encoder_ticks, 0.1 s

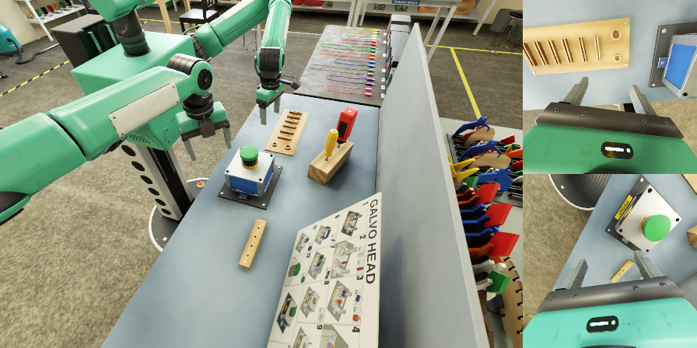R joints 132 51 -105 134 -59 86 123, 370 -191 230, 1 1 -100, 71 71 1, 90. L joints 120 39 -113 127 -72 74 65, 434 136 132, 0 0 -100, -26 -96 1, 80. Torso joints 568. Base. Camera 669 -586 666, -24 61 -75, 94 33 -3
3555,2630,848,3570,1375,3022,3447,90,3417,2493,765,3488,1223,2892,2790,80,568,0,0,2048

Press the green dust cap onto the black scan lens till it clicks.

3569,2670,845,3591,1383,3042,3434,90,3416,2492,764,3487,1222,2892,2789,80,569,0,0,2048
